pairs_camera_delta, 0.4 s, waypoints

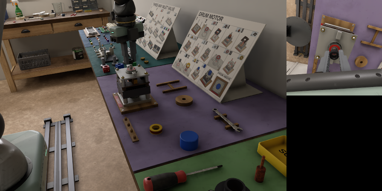R -48 -130 845, 7 89 46, 79 -33 51, 20. Camera 442, -7 -89 -46

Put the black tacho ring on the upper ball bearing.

position x=+2 y=+6 z=+3 rotation rx=+0.1 ry=+0.2 rz=+0.2 grip=-20
